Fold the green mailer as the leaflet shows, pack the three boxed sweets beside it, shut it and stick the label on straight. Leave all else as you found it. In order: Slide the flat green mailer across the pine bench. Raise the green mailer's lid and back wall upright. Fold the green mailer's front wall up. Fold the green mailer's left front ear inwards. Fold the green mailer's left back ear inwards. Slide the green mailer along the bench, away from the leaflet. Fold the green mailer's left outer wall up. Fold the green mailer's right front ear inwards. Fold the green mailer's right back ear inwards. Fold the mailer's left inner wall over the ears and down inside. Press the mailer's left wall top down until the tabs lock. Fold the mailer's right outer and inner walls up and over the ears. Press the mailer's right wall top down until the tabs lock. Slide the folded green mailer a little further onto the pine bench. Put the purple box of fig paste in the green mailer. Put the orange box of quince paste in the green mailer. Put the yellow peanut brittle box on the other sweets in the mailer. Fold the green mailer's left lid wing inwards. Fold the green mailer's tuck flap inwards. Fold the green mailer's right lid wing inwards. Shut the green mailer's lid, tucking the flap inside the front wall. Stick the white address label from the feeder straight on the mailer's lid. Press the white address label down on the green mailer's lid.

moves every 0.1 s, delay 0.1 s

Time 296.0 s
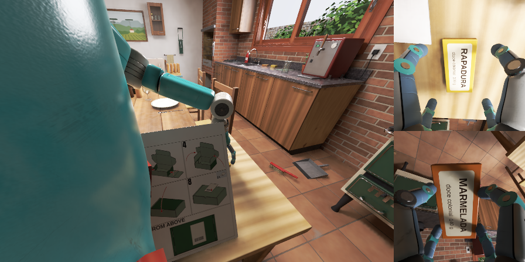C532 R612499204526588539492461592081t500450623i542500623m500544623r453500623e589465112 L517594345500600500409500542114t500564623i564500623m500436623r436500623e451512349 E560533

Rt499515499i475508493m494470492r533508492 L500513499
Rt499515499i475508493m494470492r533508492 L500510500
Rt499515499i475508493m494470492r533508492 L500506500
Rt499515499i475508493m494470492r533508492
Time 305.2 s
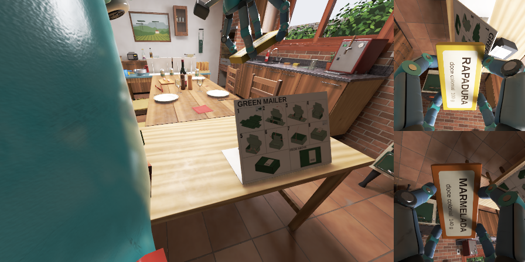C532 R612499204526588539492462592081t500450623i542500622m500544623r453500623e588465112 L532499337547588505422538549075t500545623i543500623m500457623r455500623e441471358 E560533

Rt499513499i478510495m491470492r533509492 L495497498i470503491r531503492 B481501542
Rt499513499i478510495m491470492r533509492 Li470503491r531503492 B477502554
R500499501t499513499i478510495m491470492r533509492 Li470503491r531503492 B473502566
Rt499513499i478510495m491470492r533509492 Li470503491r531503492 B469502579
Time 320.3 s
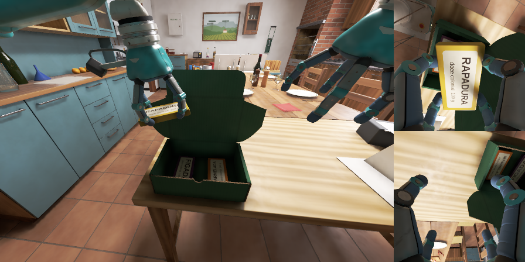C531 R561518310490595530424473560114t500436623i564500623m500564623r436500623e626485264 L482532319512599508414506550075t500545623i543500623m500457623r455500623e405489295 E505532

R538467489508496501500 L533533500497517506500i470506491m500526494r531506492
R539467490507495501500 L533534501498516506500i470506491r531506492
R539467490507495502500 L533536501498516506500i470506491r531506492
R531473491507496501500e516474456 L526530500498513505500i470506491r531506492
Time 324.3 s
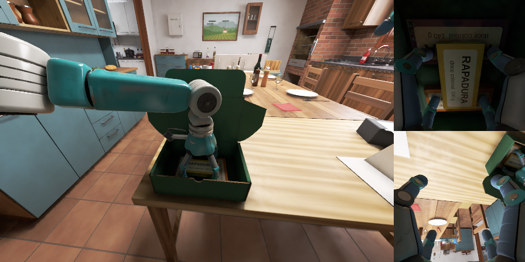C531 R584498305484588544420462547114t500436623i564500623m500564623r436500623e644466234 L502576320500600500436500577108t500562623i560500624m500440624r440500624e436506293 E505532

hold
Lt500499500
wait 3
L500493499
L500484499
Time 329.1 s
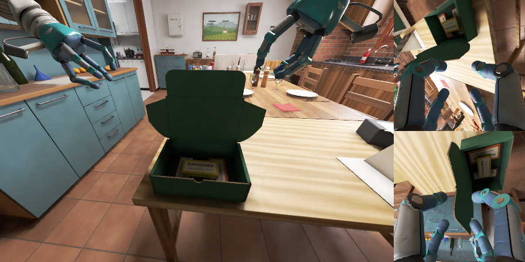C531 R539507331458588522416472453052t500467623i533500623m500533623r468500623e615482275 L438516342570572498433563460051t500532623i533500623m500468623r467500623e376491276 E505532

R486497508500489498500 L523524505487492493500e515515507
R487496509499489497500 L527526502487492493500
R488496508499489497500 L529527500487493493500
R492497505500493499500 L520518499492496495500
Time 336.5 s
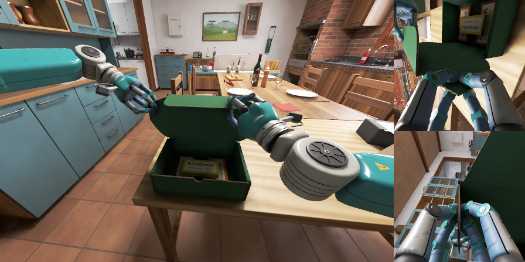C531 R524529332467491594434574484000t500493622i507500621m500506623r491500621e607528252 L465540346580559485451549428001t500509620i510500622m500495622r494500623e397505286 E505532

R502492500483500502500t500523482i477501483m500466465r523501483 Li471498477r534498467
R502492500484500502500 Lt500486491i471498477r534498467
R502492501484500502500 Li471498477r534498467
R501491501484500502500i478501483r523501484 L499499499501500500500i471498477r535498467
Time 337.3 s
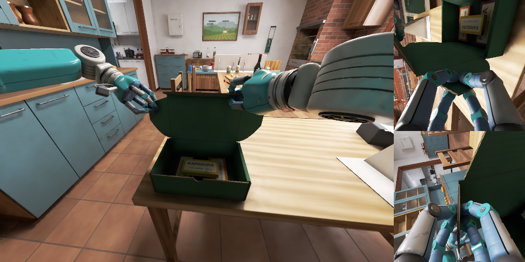C531 R524525333467535587431554452000t500493622i507500621m500506623r491500621e610513265 L465540346580559486451549428001t500509620i510500622m500495622r494500623e397505286 E505532

Ri478501483r522501484 Li471498478r535498467
Ri478501483r522501484 Li471498477m500532468r535498467
Ri478501483r522501484 Li471498477r535498467
Rt500519486i482501487m501469472r518501488 Li471497477r535498467
Rt500508495i493500496m500486491r507500496 Li471497477r535498467
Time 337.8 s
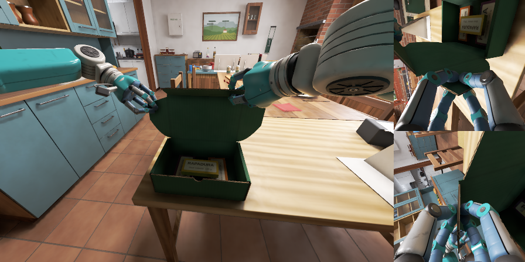C531 R524524333466543584431549447000t500493622i507500621m500506623r491500621e610509267 L465540346580559486451549428001t500509620i510500622m500495622r494500623e397505286 E505532

Rt500499500i501500500m500501500r499500500 Li471497478r535498467
Rt500498500i502500500m500502500r498500500 Li471497478r535498467
Rt500497500i503500500m500503500r497500500 Li471497478m500533468r535498467
Rt500496500i504500500m500503500r497500500 L499498499i471497477r535498466
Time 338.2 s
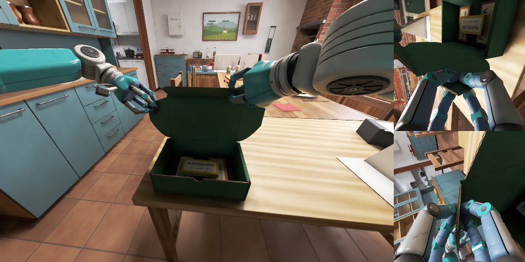C531 R524523333466543584431549447005t500490622i509500621m500509623r489500622e610509267 L465540346580559486451549428001t500509620i510500622m500495622r494500623e397505286 E505532

Rt500488500i513500500m500515499r487500500 Li471497477r535498466
Rt500480500i521500501m500523499r481500501 Li471497477r535498466
Rt500485501i516500502m500518500r485500501 Li471497477r535498466
Li471497477r535498466
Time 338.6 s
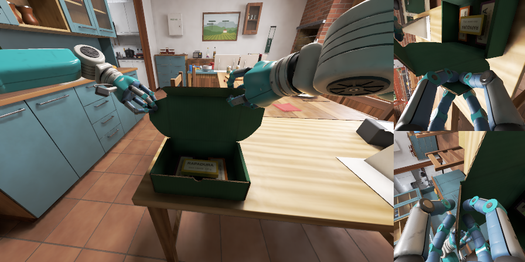C531 R524523333467543584430549447035t500475623i523500622m500524622r476500622e610509267 L465540346580559486451549428001t500509620i510500622m500495622r494500623e397505286 E505532

Rm500503501 Li471497477r535498466
Li471497478m500533467r535498466
R500498499i501500500 Li471497478r535498466
R501495495498500501500 Li471497478r535498466
R503491491497500501500 Li471497478r535498466
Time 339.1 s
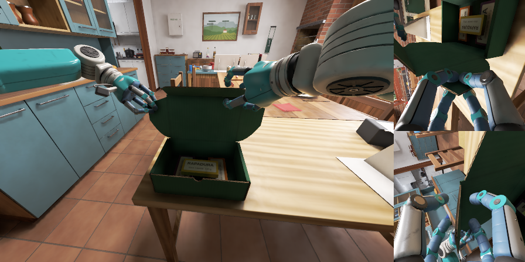C531 R524523333466543584430548447046t500471623i529500623m500530623r471500623e611509267 L465540346580559486451549428001t500509620i510500622m500495622r494500623e397505286 E505532

R506488485498500500500 Lt500486492i471497478r535498466
R507486480498500500500 Li471497478r535498466
R504489483494503503500 Li471497478r535498466
R500493490490507506500 Lt500486491i471497478r535498466
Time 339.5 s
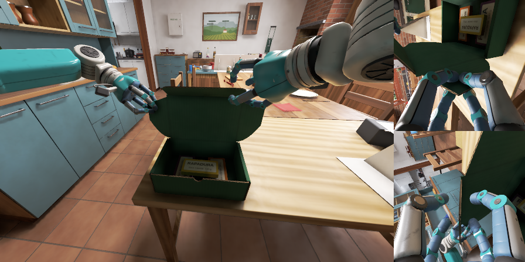C531 R526519327466546582430546445046t500471623i530500623m500530623r471500623e613506266 L465540346580559486451549428001t500509621i510500622m500495622r494500623e397505286 E505532

R498495494488508508500 Li471497478r535497466
R498495496487508509500 Li472497478r535497466
R500495497487509509500 Li472497478r535497466
R500495497487509509500 Li472497478r535497466
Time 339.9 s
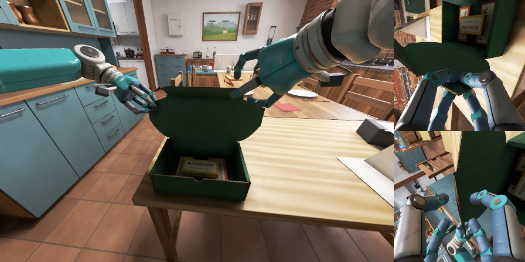C531 R526517324469556577420528447046t500471623i530500623m500530623r471500623e611507269 L465540346580559486451549428001t500509621i510500622m500495622r494500623e397505286 E505532

R501495498487508509500 Li472497478r535497465
R502495499487508509500 Li472497478r535497465
R502495499487509510500 Li472497478r535497465
R503495500487509510500 Lt500487491i472497478r535497465
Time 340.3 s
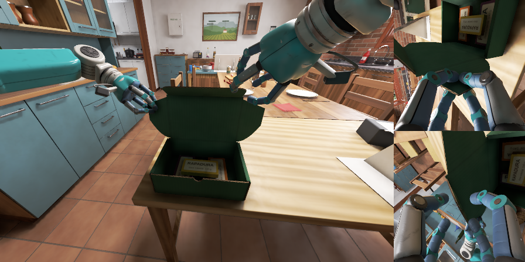C531 R527516323471567568411507455046t500471623i530500623m500530623r471500623e608507270 L465540346580559486451549428001t500509621i510500622m500495622r494500623e397505286 E505532

R504495500488508509500 Li472497478m499533466r535497465
R505495501488508509500 Li472497478r535497465
R506496502487508510500 Li472497478r535497465
R506496503488508510500 Li472497478r535497465
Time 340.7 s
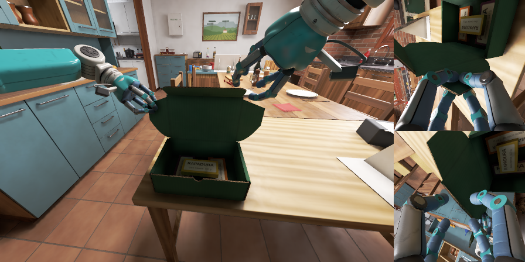C531 R528515324469575559406486468046t500471623i530500623m500530623r471500623e606507271 L465540346580559486451549428001t500509621i510500622m500495622r494500623e397505286 E505532

R507496503488508509500 Lt500487492i472497478r535497465
R508497504488508509500 Li472497478r535497465
R509498505488508510500 Li472497479r535497465
R509499505487508510500 Li472497479r535497465
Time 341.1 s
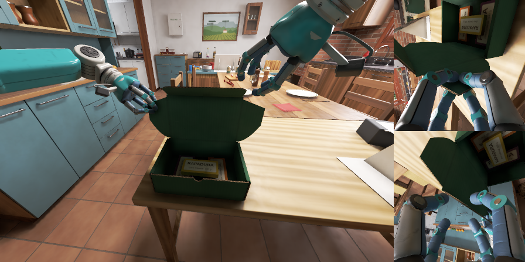C531 R531514325464580548407467485046t500471623i530500623m500530623r471500623e605508271 L465540346580559486451549428001t500509621i510500622m500495622r494500623e397505286 E505532

R510499505487508510500 Li472497479r535497465
R510500506488508510500 Li472497479r535497465
R510501506488508510500 Li472496479r535497465
R511502506488508510500 Li472496479r535497465
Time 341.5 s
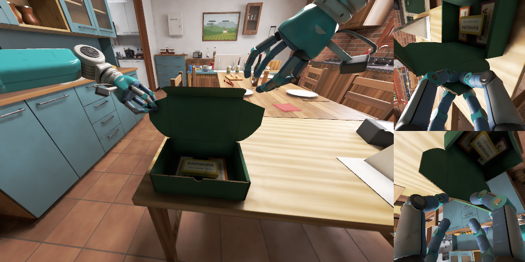C531 R536514328457582537412452504046t500471623i530500623m500530623r471500623e606509270 L465540346580559486451549428001t500509621i510500622m500495622r494500623e397505286 E505532

R512503506488508510500 Li472496479r535497465
R512504506487507510500 Li472496479r535497465
R511505506487507510500 Li472496479r535497465
R511505506488508509500 Li472496479r535497465
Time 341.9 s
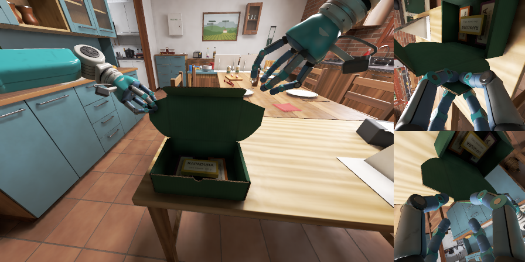C531 R541516331447581525424441527046t500471623i530500623m500530623r471500623e606511269 L465540346580559486451549428001t500509621i510500622m500495622r494500623e397505286 E505532

R512506506488508509500 Li472496479m499534465r535497465
R512508505487507510500 Li472496479r535497465
R512509505487507510500 Li472496479r535497465
R511509505487507510500 Li472496479r535497465
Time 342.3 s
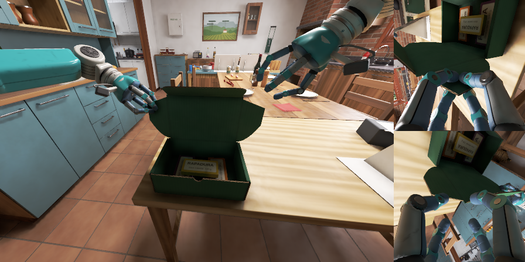C531 R545520334439577517435439545046t500471623i530500623m500530623r471500623e606513268 L465540346580559486451549428001t500509621i510500622m500495622r494500623e397505286 E505532

R511510505487507510500 Li472496479r535497464
R511511505487507510500 Li472496479r535497464
R511512504487507509500 Lt500488492i472496479r535497464
R511512504487507509500 Li472496479r535497464
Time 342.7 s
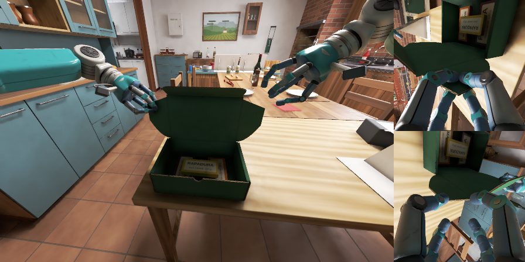C531 R550524336429570509450441564046t500471623i530500623m500530623r471500623e605515267 L465540346580559486451549428001t500509621i510500622m500495622r494500623e397505286 E505532

R511513504487507510500 Li472496480r535497465
R510513503488506510500 Li472496480r535497465
R506508501492504506500 Li472496480r535497465
R502502500 Li472496479r535497464
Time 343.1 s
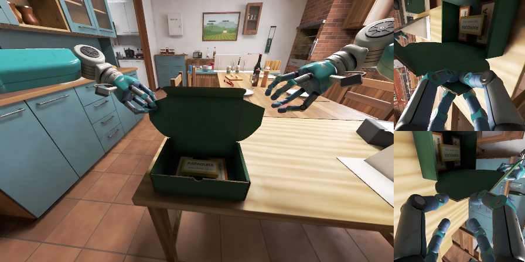C531 R555531338420560504466449579046t500471623i530500623m500530623r471500623e603516266 L465540346580559486451549428001t500509621i510500622m500495622r494500623e397505286 E505532

Li472496479r535497464
R500498499 Li472496479r535497464
Li472496479r535497464
Lt500488493i472496479r535497464
R500498499 Li472496479r535497464
Li472496479m499534464r535497464
Li473496479r535497464
R500498499 Li473496479r535497464
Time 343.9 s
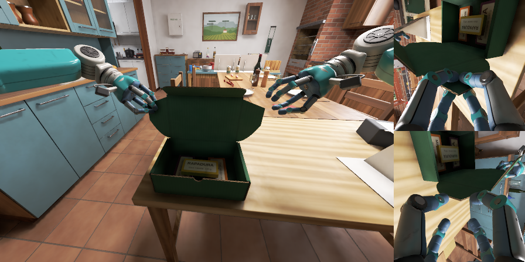C531 R555531339419559503467451581046t500471623i530500623m500530623r471500623e603516266 L465540346580559486451549428001t500509621i510500622m500495622r494500623e397505286 E505532

Lt500486491i470497476m500530473r533500471
Li470497476
R495502497502500500500t500506500i495500500m500494500r504500500 Lt500489493i474496481m500529474r532501472
R485510494506500500500 Lt500491495i477496484m500527477r530501475
R479515493507500500500t500506500i495500500m500494500r504500500 Lt500492496i478495485m500526479r529501477
R481513497t500506500i495500500m500494500r504500501 Lt500493496i479495486m500525480r528501478
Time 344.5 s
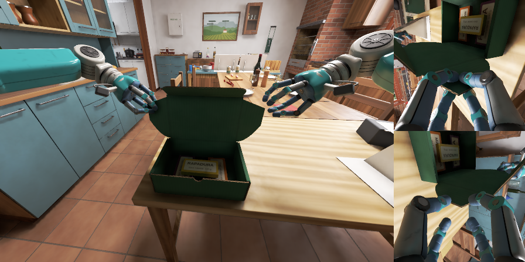C531 R551535337419559506467447578036t500476623i526500623m500525624r473500623e602519265 L465540346580559486451549428001t500509621i510500622m500495622r494500623e397505286 E505532

R485509500t500505500i495500500m500494500r504500501 Lt500494497i480495487m500524481r527501479
R489506500t500506500i495500500m500494500r505500500 Li481495488r526501480
R493504499t500506500i495500500m500494500r506500500 Li482495488m500523482r526501480
R497501499t500506500i495500500m500494500r506500500 Li482496488r524500483
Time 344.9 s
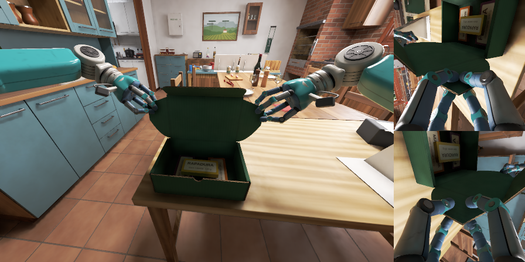C531 R545539337419558507467445577024t500482623i521500623m500519624r478500624e599522263 L465540346580559486451549428002t500510621i510500622m500495622r494500623e397505286 E505532

R499499498500503499500t500506500i495500500m500494500r506500500 L499498498501498500500i482496489
R500498497499509499500t500506500i494500500m500493500r506500500 L499498495502495500500i482496489r523500484
R499498494499514499500t500506499i494500499m500493499r506500499 L498498493503492500500i482496489
R499498493499517500500t500506500i494500500m500498499r506500500 L498498493504491500500t500494497i482496489
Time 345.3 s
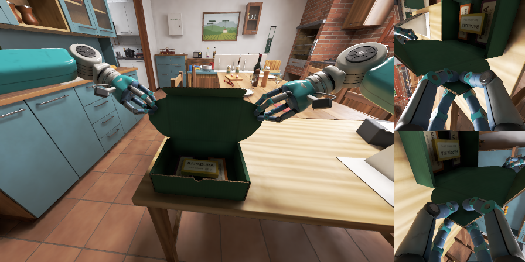C531 R544539337421559514474446580010t500489624i515500624m500513624r484500624e600524261 L464540345580559491455551427002t500510621i510500622m500495622r494500623e394506284 E505532

R499498493499517500500t500505500i495500500m500500499r506500500 L498499494503490500500i483495489m500522483r525501481e480502485
R498498494498517499500t500502500i495500500r501500499 L499499494501486501500t500495497i483495489r525501481
R497498494498517499500t500499500i494500500r500500499 L500499494499483501500i483495489r525501482
R496498494499517499500t500504498i496500498m500497498r507500497 L500499493499483501500i483495489r525501481
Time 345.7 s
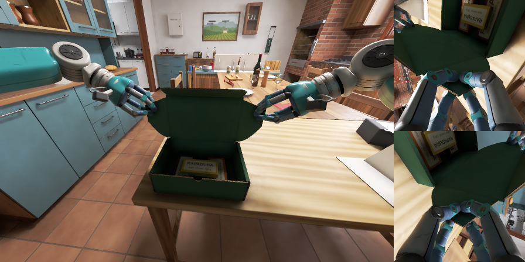C531 R544539335428561533495448585006t500493624i510500624m500512623r486500624e601530253 L464540343579560508468553421002t500510621i511500622m500494622r494500623e386507277 E505532

R496498494499517499500t500510495i489500493m500488494r517500492 L501499493499483501500i482495490r525501482
R496498494498517499500t500516491i481500487m500480489r525500487 L502499494498482501500i482495490r525501482
R495498493499517499500t500516489i477500483m500478486r527500483 L502499494498482502500i482495490r525501482
R494499491501517499500m500480487 L502499494498482502500i482495490r525501482
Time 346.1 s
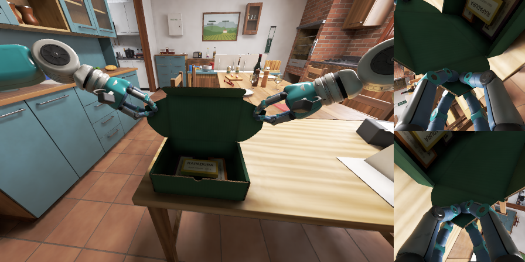C531 R542539333440563549516450585001t500495623i509500623m500509622r488500624e600535247 L465539341574562527489551415001t500509621i511500622m500494622r494500623e379506272 E505532

R492499490502517499500t500515490r525500484 L503500492499482501500i482495489r525501481
R492499490503517499500i478500485r524500484 L504501490501483501500i482495489r525501481
R491500490503517499500 L505501488502483501500i482495489r525501481
R490500491503517499500 L506501488502482501500i482495490
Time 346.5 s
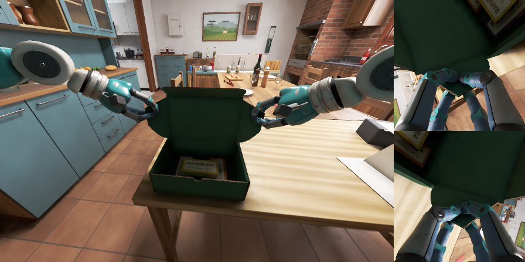C531 R539539329458561567539446574000t500495623i508500622m500509622r489500624e592542238 L466539337562562548512552416002t500510621i511500622m500494622r494500623e376507268 E505532

R488501491504517499500 L507501489503482501500i482495489
R487502490505516499500 L508502490503483500500i483495490r525501482
R486504489507515500500 L509503489503483500500i483495490r525501482
R485505491508514500500i480500486m501480486r523500485 L511503488505484499500i483495490m501523482
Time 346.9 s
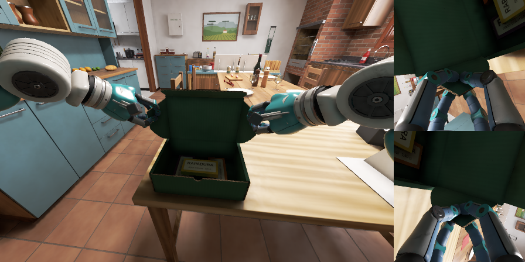C531 R536539325474556578553441560001t500495623i507500622m500509622r490500623e583547233 L468539333549560563530556423002t500510621i510500622m500495622r494500623e380516264 E505532

R485504493506513500500 L512504487507484499500i483495490
R486503496504511500500m501480486r522500486 L513505488508485499500i483495490r523500484
R487502499503509500500m501480487 L514505490506487498500t500494497i483495490
R487502500503508500500m501479487r521500487 L514504492504489498500i483495490
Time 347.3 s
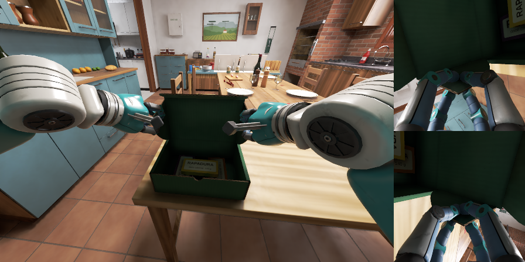C531 R531540323490549587564437543002t500495623i507500622m500510622r491500623e570550224 L472540329533551579548563439003t500511621i510500622m500494622r495500623e391531257 E505532

R488503498504505500500m502479486 L514503494502491499500i483495490
R491506494508501499500t501516489m502479486r520500487 L514502496502492499500t500493496i483495490
R493509491511498498500t501516489m502479486 L513504495504495499500i483495490
R494510489512497497500t501517489m502478486r519500488 L510506492508500499500i484495490e504507487
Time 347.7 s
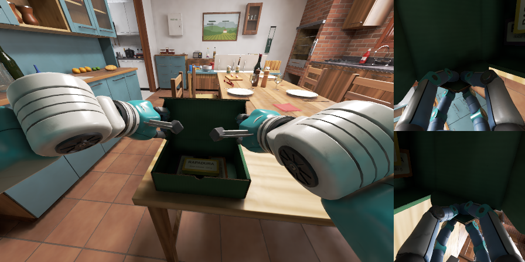C531 R529542320499538593568432529003t500494623i507500622m500511622r491500623e564551215 L475542327520546587559565452005t500512622i510500622m500493622r495500623e403540252 E505532

R493510491510496497500t501517489m502478486 L506508489511503499500i484495490e494506481
Rt501517489m503478486 L504509488513503499500t500492495i484495490e493506478
R493503499t501517489m503478486 L505508489510503500500i484496490e495505481
Rt501517489m503478486 L506505493i484496490
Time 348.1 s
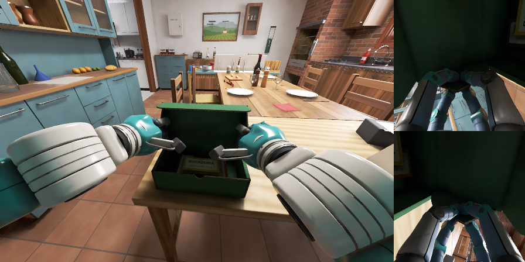C531 R529544318498530595566429523003t500494623i507500622m500511622r491500623e566552209 L475544324520531593561570463005t500512622i510500622m500493622r495500623e401542245 E505532

Rt501517489m503478486 L506503496501504501500i484496490
Rt501517489m503478486r518500489 Li484496490
Rt501517489m503478486 Li484496490
R494499499501497499500t501517488m504478486 L506503497500503501500i484496490
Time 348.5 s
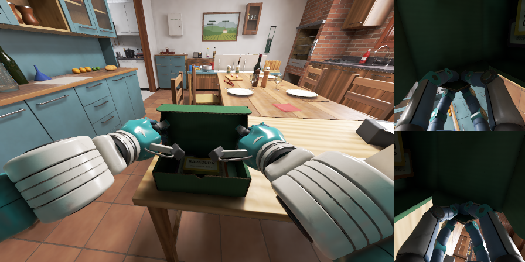C531 R529545318498530595567429523003t500494624i507500622m500511622r492500623e566552209 L475545323521529593560572464005t500512622i510500622m500493622r495500623e400543242 E505532

R494503497505497498500t501517488m504478486 L506506494503502500500i484496490
R493506494508497497500t501517488m504478486 L505509491507502500500i485496490
R493508492509497497500t502517489m504478486 L505511490509503501500i485496491
R493509492508497497500t502517489m504478486r517500490 L504512491509503501500i485496491m499525481
